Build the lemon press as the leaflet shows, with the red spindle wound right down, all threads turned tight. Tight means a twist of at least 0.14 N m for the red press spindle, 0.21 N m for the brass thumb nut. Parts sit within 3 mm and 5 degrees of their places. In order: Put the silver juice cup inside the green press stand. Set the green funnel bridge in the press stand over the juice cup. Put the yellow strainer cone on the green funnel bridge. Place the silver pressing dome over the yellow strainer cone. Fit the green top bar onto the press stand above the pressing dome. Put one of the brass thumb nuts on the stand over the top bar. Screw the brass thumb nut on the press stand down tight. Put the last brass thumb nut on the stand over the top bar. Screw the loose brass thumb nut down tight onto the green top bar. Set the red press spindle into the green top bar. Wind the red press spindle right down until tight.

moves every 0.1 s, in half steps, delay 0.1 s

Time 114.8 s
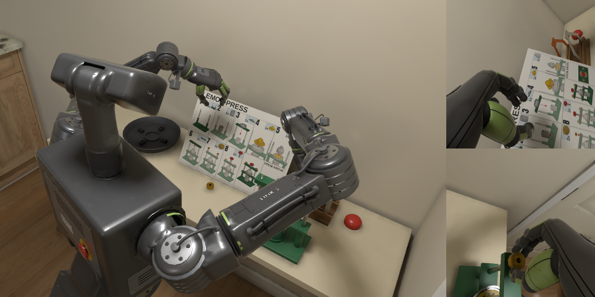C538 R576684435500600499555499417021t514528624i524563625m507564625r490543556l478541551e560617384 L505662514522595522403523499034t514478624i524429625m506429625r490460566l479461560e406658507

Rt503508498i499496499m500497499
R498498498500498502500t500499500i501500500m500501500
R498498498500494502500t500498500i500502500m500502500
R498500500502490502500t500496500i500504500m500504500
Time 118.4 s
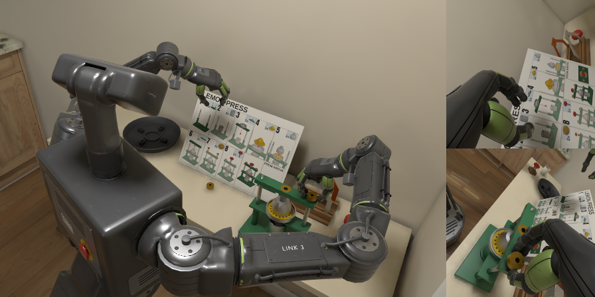C538 R576685436499600500415500553027t515525624i524567626m506567625r490540566l478539560e572643357 L505662514522595522403523499034t514478624i524429625m506429625r490460566l479461560e405658507

Rt500499500i500498500m500498500
Rt501505499i499496499m500499499r500500499l501500499
Rt501512497i499493498m500496498r500500497l501500497
R498498498500506500500t502517496i499491497m499494498
R500498498500540500500r500500497l500500497
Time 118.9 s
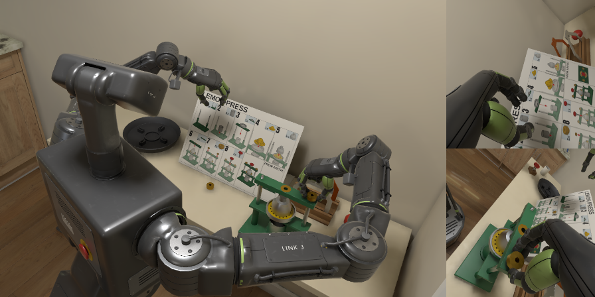C538 R576685436499600500415500553023t515527624i524565626m506563624r490540565l479539559e572643358 L505662514522595522403523499034t514478624i524429625m506429625r490460566l479461560e405658507

R500498498500580498500t501516496i499490497m500494498r500500497l500500498e503488428
R500498496500598498500t502516496l500500498
R498498496502600500500t502510498i498492498m500499500r500500497l501501498
R498498498502594500500t503511497i498491498m500497499l501501498
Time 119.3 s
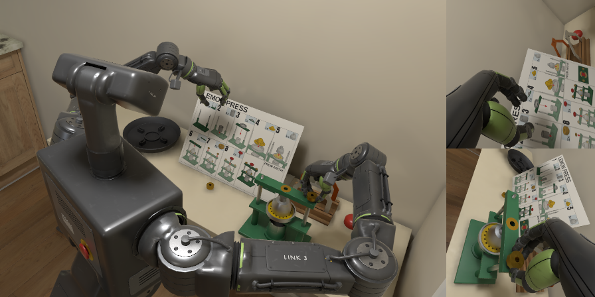C538 R577685436500600499449501586020t513528624i525565625m506561624r491540561l479540555e573641345 L505662514522595522403523499034t514478624i524429625m506429625r490460566l479461560e405658507

R498498500502586500500t504514496i498490497r499500497l500501498
R498498500500584500500t504516496m500495498r499501498l500500498
R498498498500584502500t504515496i498491497m500497498r500501498l500500498
R498498498500584500500t505517495m500496498l500501498
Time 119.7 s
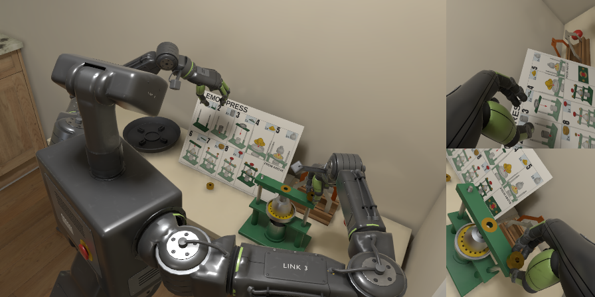C538 R577685435500600499512501599020t513528624i525564625m506561624r490540558l479541553e571637336 L505662514522595522403523499034t514478624i524429625m506429625r490460566l479461560e405658507

R498498500500588500500i498490497r500501499
R496498500500596500500r499501499
R496498500500602500500m500496499r499501499
R498498502498606500500e501482591
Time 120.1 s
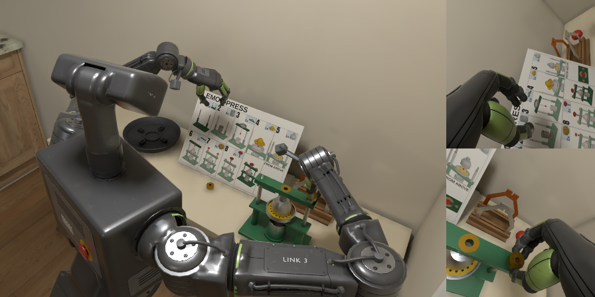C538 R577685435499600499570501572020t513528624i524564625m506561624r490542556l478542551e572634341 L505662514522595522403523499034t514478624i524429625m506429625r490460566l479461560e406658507

R498498502498608500500
R498498502498610498500t507517495r500501500e489488605
R496498502498610500500e477468608
R496498502498608500500e466444603
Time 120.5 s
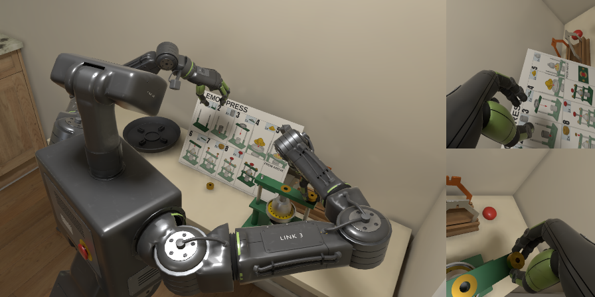C538 R576685435499600500600501502020t512528624i524563625m506561624r490542556l478542551e571631360 L505662514522595522403523499034t514478624i524429625m506429625r490460566l479461560e406658507

R498498502498608500500e454434597
R498498502498610500500e449442593
R500496502498590500500e453456573
R502496502500548500500t509516496
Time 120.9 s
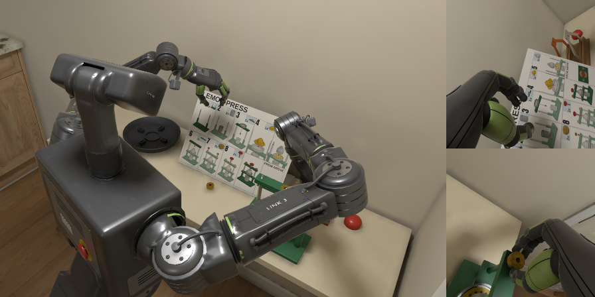C538 R576685435500600499572500430020t512528624i524564625m506562624r490543556l478542551e563619379 L505662514522595522403523499034t514478624i524429625m506429625r490460566l479461560e406658507

hold
hold
hold
Rt504509498i498494498m500497499
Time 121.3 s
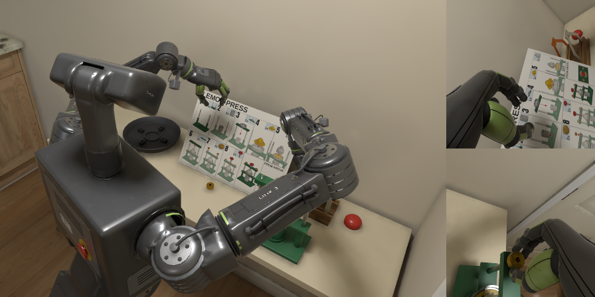C538 R576685435500600499556499417020t513528624i524564626m506562624r490543556l478542551e560616384 L505662514522595522403523499034t514478624i524429625m506429625r490460566l479461560e406658507

R502498502500498500500t500501500i500499500m500499500
R502498502500494502500t500498500i500502500m500502500
R502498500500482502500t500496500i500504500m500504500
R502498498500444500500t501496500i500504500m500504500
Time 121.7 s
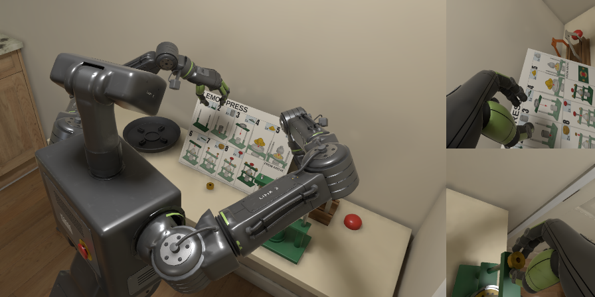C538 R576685435500600499559499419024t512526624i524566626m506564625r490543556l478542551e560616384 L505662514522595522403523499034t514478624i524429625m506429625r490460566l479461560e406658507

R500498496500404500500e515474441
R499496494500384500500t501500500
R497496494500380500500i500501500m500502500r500499501l500499501
R498498496500382502500r500498504e524502398
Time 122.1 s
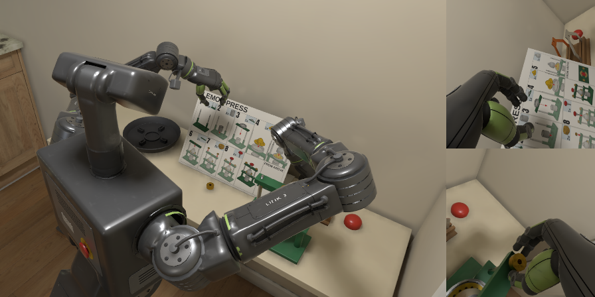C538 R576685435500600499597500476030t513524624i524569626m506567625r490543556l478542551e563612372 L505662515522595522403523499034t514478624i524429625m506429625r490460566l479461560e405658507

R500498498500384502500t501500500r500499504l500498505
R502498498500386500500r500499503l501499504e516522397
R502500498500390500500m500501500r500499505
R500498498502402500500t501500500r500499505l501499503
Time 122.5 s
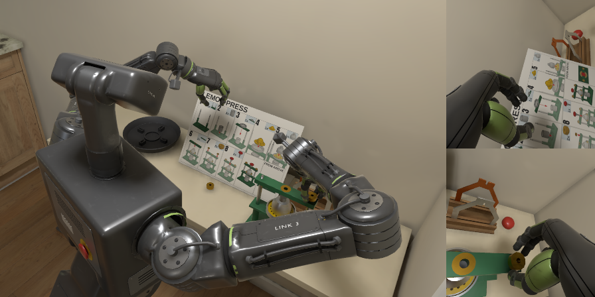C538 R576685435500600499582501557030t514524624i524570626m506569625r490541561l478540555e568614350 L505662514522595522403523499034t514478624i524429625m506429625r490460566l479461560e405658507

R500496500502418500500e504524452
R500498500502426500500r500500502l500499502
R502498500500428500500r500500501l500500502
R500498500500428500500e511546493
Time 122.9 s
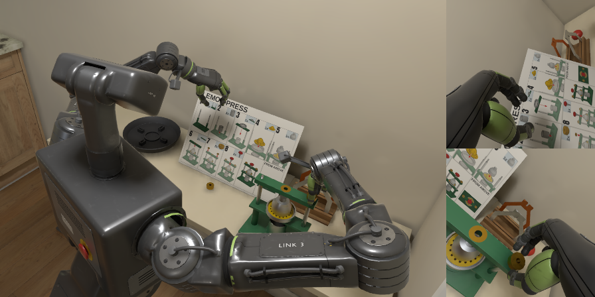C538 R576685435500600499534501594031t515524624i524570626m506570625r490540565l479539558e569620338 L505662514522595522403523499034t514478624i524429625m506429625r490460566l479461560e405658507

R500498500500428500500e514562500
R500500498500424500500e516574516
R498498498500414500500e516582536
R496498500500406500500e511568556
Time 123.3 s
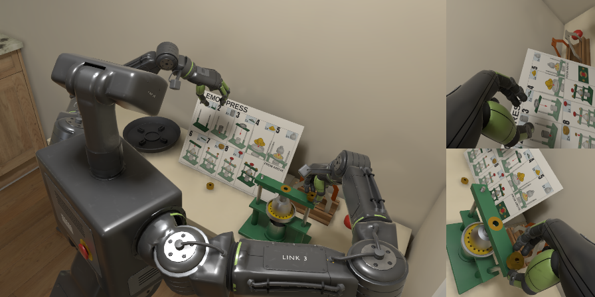C538 R577685436500600499480501598031t515524624i524570626m506570625r490540566l479539559e571632338 L505662514522595522403523499034t514478624i524429625m506429625r490460566l479461560e405658507

R498500500500398500500
R496496500502390500500
R496496500502420500500
hold
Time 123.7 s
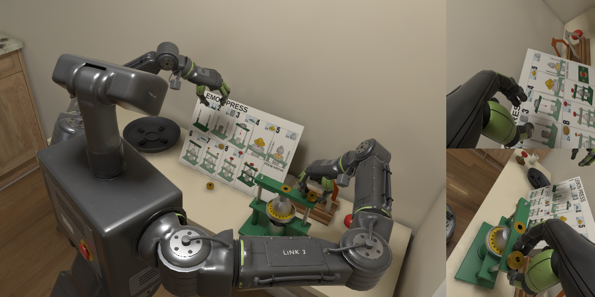C538 R576685436499600500419499559031t515524624i524570626m506570625r490540566l479539559e573642353 L505662514522595522403523499034t514478624i524429625m506429625r490460566l479461560e406658507

R498498496500494498500
hold
hold
hold
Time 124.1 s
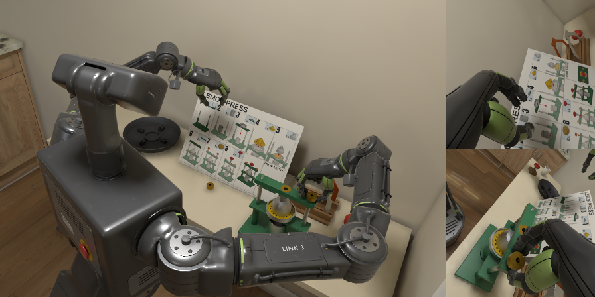C538 R576685436499600500415499553031t515524624i524570626m506570625r490540566l479539559e572642357 L505662514522595522403523499034t514478624i524429625m506429625r490460566l479461560e405658507

R498498496498500500500
hold
hold
hold
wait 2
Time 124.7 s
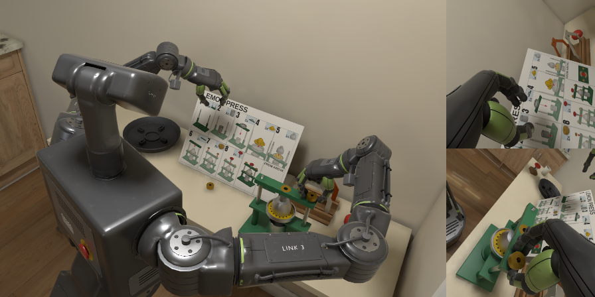C538 R576685435500600499415500553031t515524624i524570626m506570625r490540566l479539559e572642357 L505662514522595522403523499034t514478624i524429625m506429625r490460566l479461560e405658507

hold
R498496496
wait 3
Rt500504500i499493499m501496500
hold
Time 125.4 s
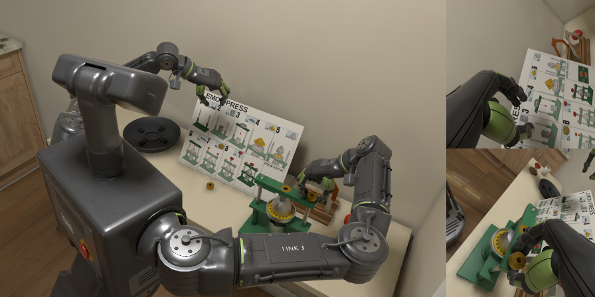C538 R576684435500600499415500553031t515524624i524570626m506570625r490540566l479539559e572642357 L505662514522595522403523499034t514478624i524429625m506429625r490460566l479461560e405658507

Rt500504500m500496500
Rt500503500i500501500m500501500
Rt500502500i500499500m500499500
Rt500508498i499496499m500496499r500501498l500501499
Rt501514496i499492498m499492497r500500497l501500497
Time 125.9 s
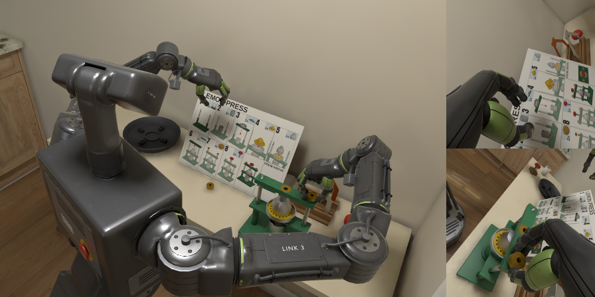C538 R576684435500600499415500553023t515528624i524566625m507567625r490540565l478539559e573642357 L505662514522595522403523499034t514478624i524429625m506429625r490460566l479461560e405658507

Rt501515496i499491498m499491497l501501497
R498498498500518500500t501515496i499490498m500491497r500500497
R498498498500562498500r500500497l501500498e503496442
R498498498500596498500l500500498
R498498496502600500500t502516495r500500497l500500498e496478419
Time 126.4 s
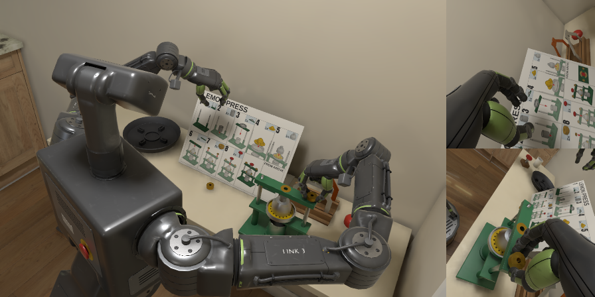C538 R576685435500600499427501569021t515529624i524564626m506565625r490540562l479540556e573642351 L505662514522595522403523499034t514478624i524429625m506429625r490460566l479461560e405658507

R500498498502594500500
R500498498500588500500i498492497r500501497l500501498e493470459
R500498498500584500500
R500498498500582500500
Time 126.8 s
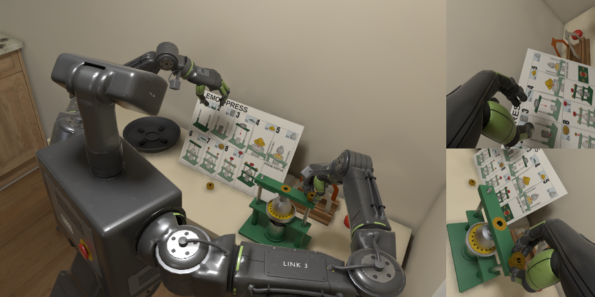C538 R576685435500600499489501599021t514529624i524564626m507565625r490540559l479540553e572637337 L505662514522595522403523499034t514478624i524429625m506429625r490460566l479461560e405658507

R500498498500582500500r500501499l500501498e497470506
R500498498500582498500
R500498498500586498500e502474536
R500498498500596500500i498491497r499501499
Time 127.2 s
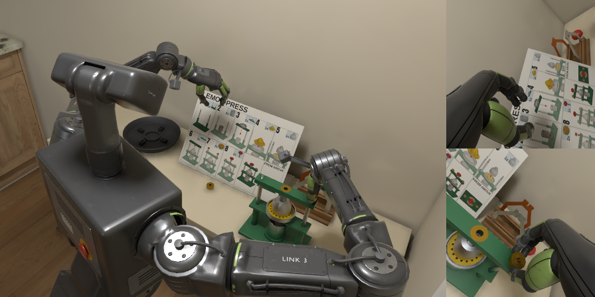C538 R576685435500600499546501589021t515529624i524564625m507565625r490541557l478541551e571631337 L505662514522595522403523499034t514478624i524429625m506429625r490460566l479461560e405658507

R500498498500606500500e500476581
R500500496500614500500
R500498496500616498500e489482607
R500498496500618498500
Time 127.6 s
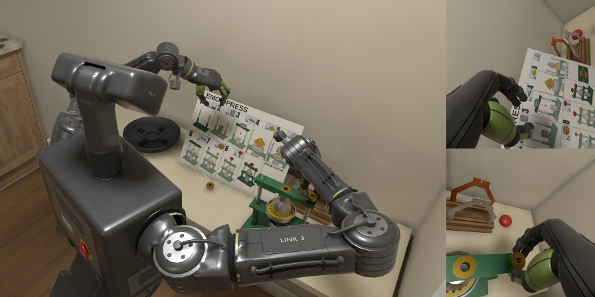C538 R576685435499600499595501533021t515529624i524564625m507565625r490542556l478542551e571626353 L505662514522595522403523499034t514478624i524429625m506429625r490460566l479461560e405658507

R499500494500612500500e474476602
R499498494500574500500e476470566
hold
R499498494500506500500
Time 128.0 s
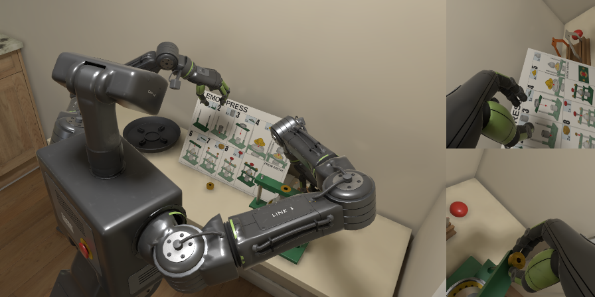C538 R576685435500600499592500460021t515529624i523564625m507565625r490542556l478542551e567622372 L505662515522595522403523499034t514478624i524429625m506429625r490460566l479461560e405658507

hold
hold
R499498494500498500500t501513496i499493498m500495498r500501500
R501498494500496500500t500505499i500497499m500498499
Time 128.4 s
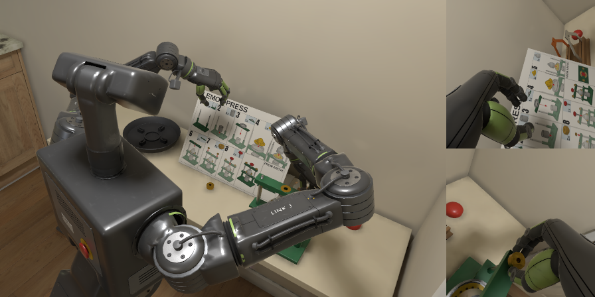C538 R576685435500600499591500458021t516529624i523564625m507565625r490542556l478542551e566621372 L505662514522595522403523499034t514478624i524429625m506429625r490460566l479461560e405658507

R501498494500492500500t500499500i500501500m500501500r500499500
R498498496500480500500t500497500i500503500m500503500r500499500
R500498496500446500500i499503500m500503500
R500498496500410500500e515496425
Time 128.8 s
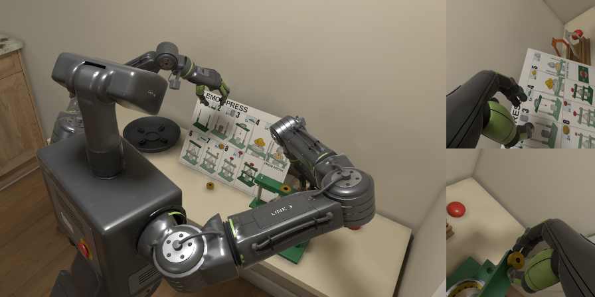C538 R576685435500600499593500464025t516526624i524566625m507566625r490542556l478542551e567621371 L505662514522595522403523499034t514478624i524429625m506429625r490460566l479461560e405658507

R500498496502392500500i500501500
R500498498502390502500m500501500r500500502l500499501e514512399
R500496498500392500500t499499500i500501500m500501500r500500503l500499504
R500496498500394500500i500501500r500500504l500499503e502518414
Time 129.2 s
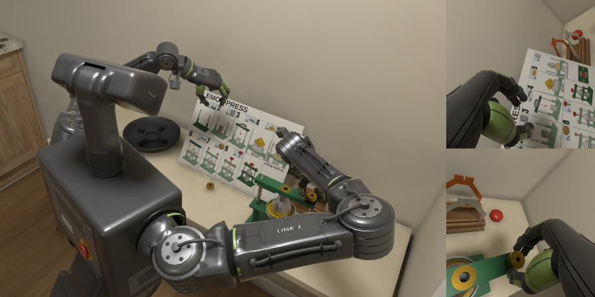C538 R576685435499600499594501535028t516525624i524568625m507568625r490542557l478541551e570622352 L505662514522595522403523499034t514478624i524429625m506429625r490460566l479461560e405658507

R500498500502402500500m500501500e498516431
R500496500504414500500r500500502l500500502
R500498500502418500500r500500502l500500503
R500498500502422500500
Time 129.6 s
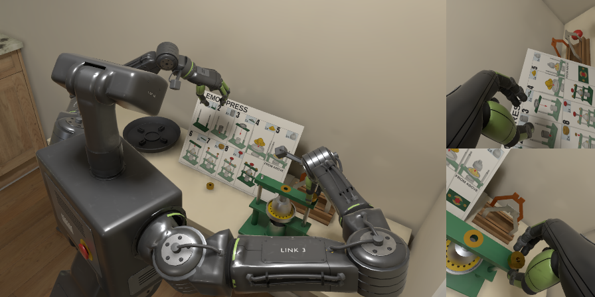C538 R576685435500600499548501588030t515524624i524569625m507570625r490542561l478540554e570625338 L505662514522595522403523499034t514478624i524429625m506429625r490460566l479461560e405658507

R500496500502422500500r500500502
R500498500500420500500r500500502l501500502e509544511
R500498500500416500500r500500502e512564532
R498500498500410500500r500500502e512570550
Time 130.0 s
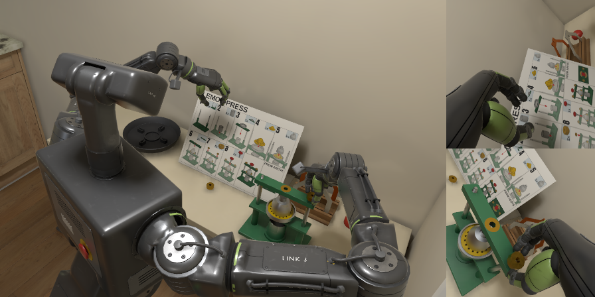C538 R576685435500600499492501600030t515524624i524569625m507570625r490542563l478540557e571632337 L505662514522595522403523499034t514478624i524429625m506429625r490460566l479461560e405658507

R496500498500400500500l500499501
R496500500500396500500r500499501
R496496502502424500500r500499501
Rl501500501
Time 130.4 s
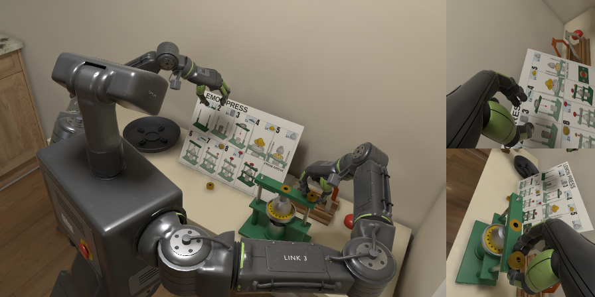C538 R576685435499600499429500571030t515524624i524569625m507570625r490541565l478539559e573643351 L505662514522595522403523499034t514478624i524429625m506429625r490460566l479461560e405658507

R498496496500494498500
hold
Rt500502500i500497500m500497500
Rt500504500i500496500m500496500
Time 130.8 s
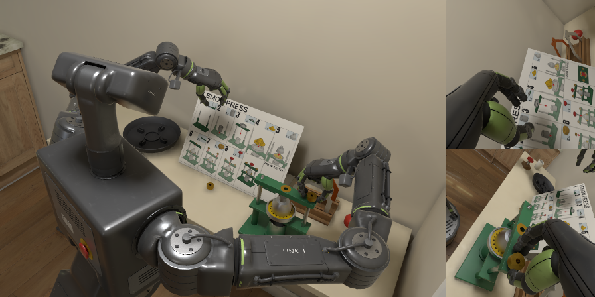C538 R576685435500600500420500560030t515524624i524569625m507570625r490541566l479539560e573643354 L505662514522595522403523499034t514478624i524429625m506429625r490460566l479461560e405658507

Ri500496500m500496500
Rt500503500i500496500m500496500
Rt499500500i500499500m499500500
Rt500507498i499497499m499498499r500500499l500500499
Rt501514496i499495498m500495498r500500497l500500497
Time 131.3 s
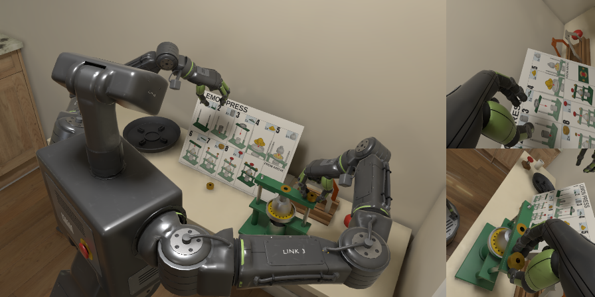C538 R576685435500600500420500560025t515526624i524566625m506566625r490541566l479539560e573643354 L505662514522595522403523499034t514478624i524429625m506429625r490460566l479461560e405658507

Rt502517496i499493498m500493498
R498498498500502500500m500493498r500500497l501500497
R498498498500538500500i499492498r500500497l501501498
R500500500500584498500m500493497l501501498e500488432
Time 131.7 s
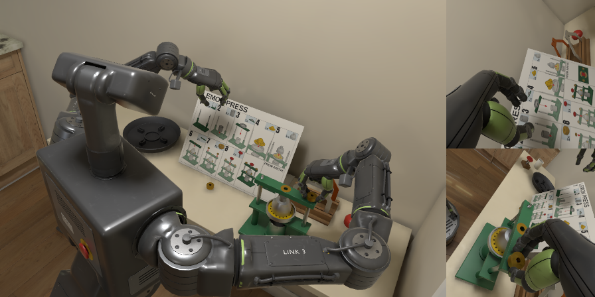C538 R576685435500600500422500563022t515528624i524565625m506564625r490541562l479540556e573643354 L505662514522595522403523499034t514478624i524429625m506429625r490460566l479461560e405658507

R500498498500602498500i499492498r500500497l500500498e497476423
R498498498502596500500l500500498e493470437
R500498498502588500500
R500498498502584500500r500501497l500501498
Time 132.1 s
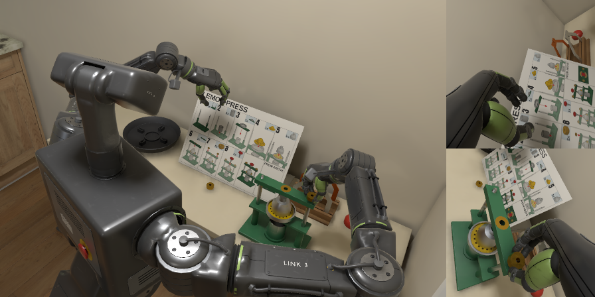C538 R576685435500600499481501598021t516528624i524565625m507564625r490540559l479540554e572639340 L505662514522595522403523499034t514478624i524429625m506429625r490460566l479461560e405658507

R500498498502582500500
R500498498500584500500e498468504
R500498498500586500500r500501499l500501499
R500498498500588500500
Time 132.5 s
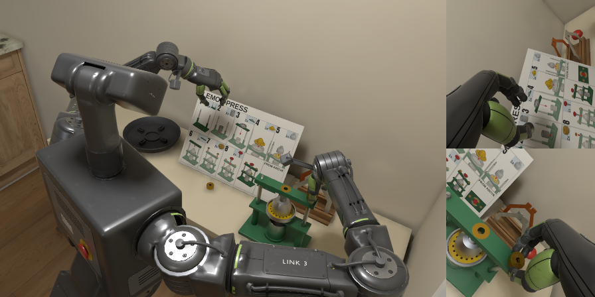C538 R576685435500600499540501592021t516528624i524565625m507564625r490541557l478541552e571633336 L505662514522595522403523499034t514478624i524429625m506429625r490460566l479461560e405658507

R500500498500594500500e503480557
R500500498500606500500r499501499
R500500496502616500500
R500500496500620498500e491486608
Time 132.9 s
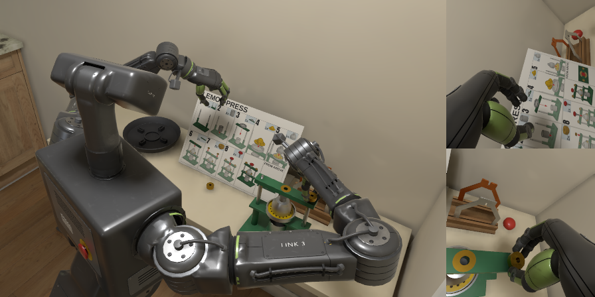C538 R576685435500600499591501542021t516528624i524565625m507564625r490542556l478542551e571629348 L505662514522595522403523499034t514478624i524429625m506429625r490460566l479461560e405658507

R500500496500620500500e483486611
R498500498498618500500e469464609
R498500496498592500500e466454585
R498498496500548500500
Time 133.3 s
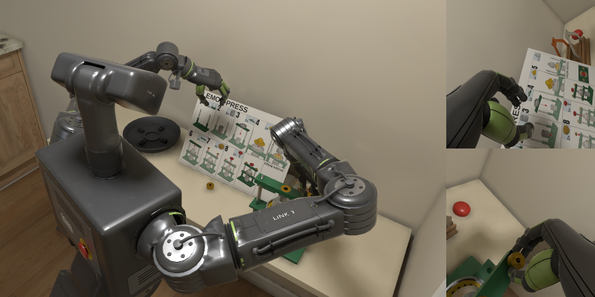C538 R576685435500600498592499460021t515528624i524565625m507564624r490543556l478542551e568624370 L505662515522595522403523499034t514478624i524429625m506429625r490460566l479461560e405658507

hold
hold
hold
R500500496500498500500t501508498i499496499m500497499e496492503
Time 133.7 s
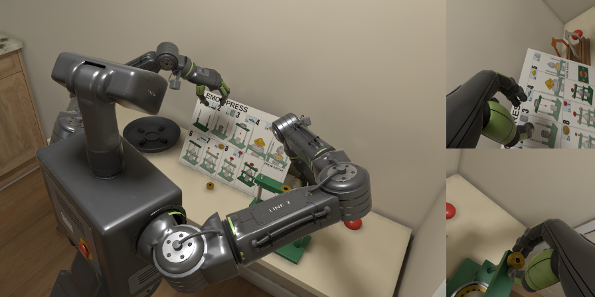C538 R576685435500600499586500449022t516528624i524565625m507564624r490543556l478542551e566621374 L505662514522595522403523499034t514478624i524429625m506429625r490460566l479461560e405658507

R500500496500496500500t499500500i500499500m500501500e494486503
R498498496500492500500t500498500i500502500m500502500e496488500
R500498496500482500500t500497500i500504500m500504500e499488492 L500496496
R500500496500446500500
